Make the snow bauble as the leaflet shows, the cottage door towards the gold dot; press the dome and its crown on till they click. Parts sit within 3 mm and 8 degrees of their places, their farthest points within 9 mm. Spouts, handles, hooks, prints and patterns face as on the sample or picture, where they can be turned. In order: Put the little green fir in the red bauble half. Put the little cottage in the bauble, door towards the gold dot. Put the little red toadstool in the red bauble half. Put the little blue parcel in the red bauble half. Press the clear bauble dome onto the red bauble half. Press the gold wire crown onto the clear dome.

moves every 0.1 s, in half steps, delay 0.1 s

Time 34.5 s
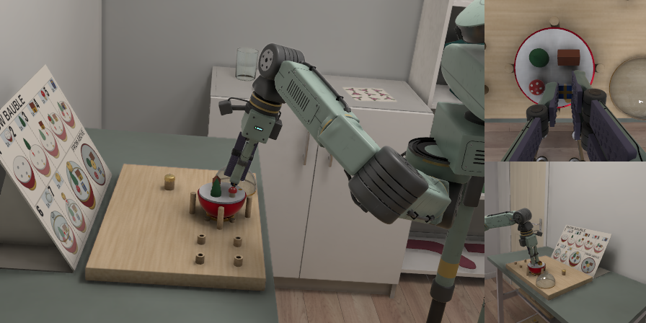C523 R510641556473596500500500600013e565607477

R500510500500500498500
R500510500
R500510500
R500512500
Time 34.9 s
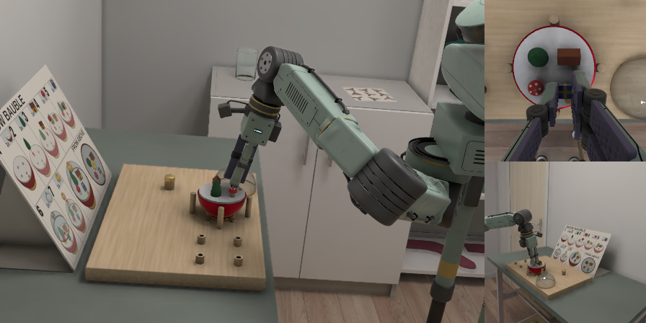C523 R510643555474596500500500600013e565608477

R500512500
R500516500
R500518500
R500520500
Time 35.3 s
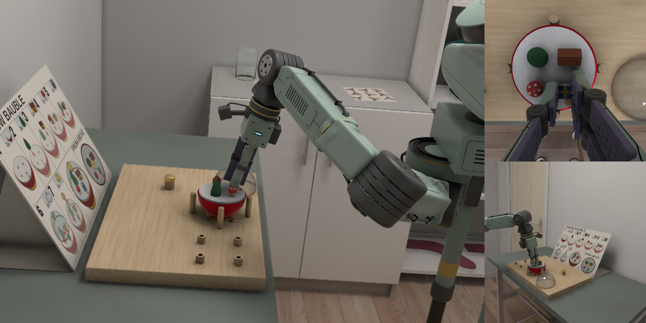C523 R510644556473596500500500600013e565609477

hold
R500512500
R500506500
R500504500
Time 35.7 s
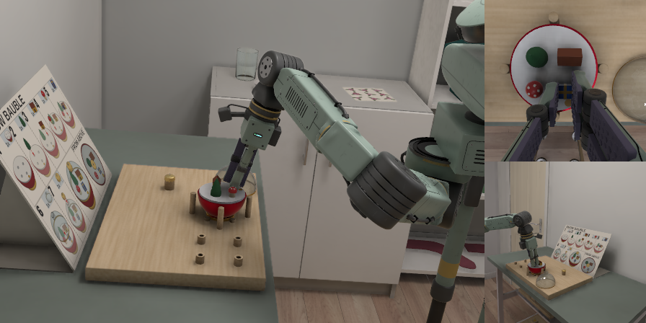C523 R510645556473596500500500600013e564609477

hold
hold
R500500500500500500500
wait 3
R500500500500500500510
R500500500500500500505
hold
